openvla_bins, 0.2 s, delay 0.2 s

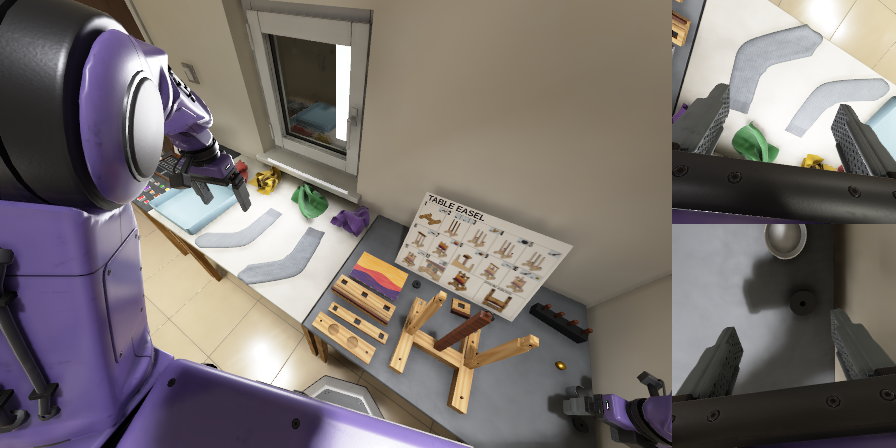R 610 467 532, 1 65 76, 85 39 -35, 82. L -267 -56 546, 0 64 77, -97 -18 15, 94. Base. Camera 786, 0 -64 -76

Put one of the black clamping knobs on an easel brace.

129 139 142 128 128 128 222 128 128 128 128 128 128 255 128 128 128
